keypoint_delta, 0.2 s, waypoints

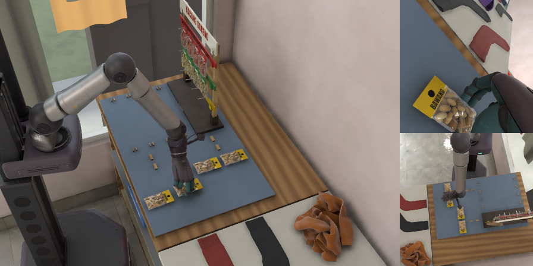R -50 1456 1126, -18 98 -9, 44 0 -90, 47, tips 16 15 124, 24 77 125, 6 76 125, -10 41 58, -21 40 53. Base. Camera 1501, 1 72 70, 100 -1 0

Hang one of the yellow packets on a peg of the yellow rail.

R483484546527505493514503518t500506500i499496499m500497499r500500500l501500500 B500499500
